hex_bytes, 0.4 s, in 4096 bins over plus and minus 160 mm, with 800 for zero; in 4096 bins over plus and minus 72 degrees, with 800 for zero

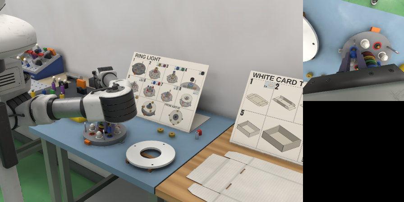R -179 609 1183, 0 100 0, -97 0 24, 20. Base. Camera 668, -1 38 92, 100 2 0

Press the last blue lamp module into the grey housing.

81B8168B1800800800FFF800800800
